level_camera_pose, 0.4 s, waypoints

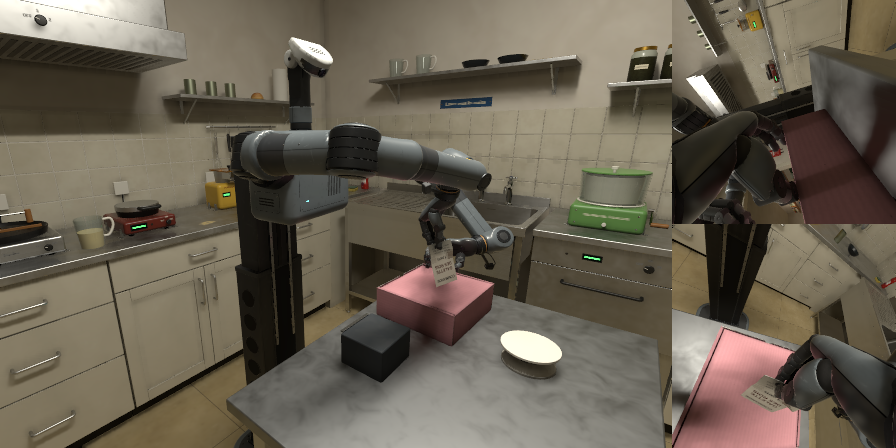R 272 305 904, 19 95 -25, -35 31 88, 0, tips 17 41 123, 24 53 124, 6 54 124, -13 49 121. L 320 418 1018, -65 36 -67, 74 14 -65, 57, tips 14 -12 123, 27 -84 125, 6 -85 124, -16 -85 121. Base. Camera 512, 0 26 97, 100 1 0
R568576476519595475465531588000t500500500i500500500m500500500r500500500 L580604505435536433574514435057t500500500i500500500m500500500r500500500 B500500500

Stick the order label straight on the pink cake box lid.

R567579479532586460463551578000t502510496i500495498m500495498 L580605505435536433575514435059t502502500i500501500m500501500
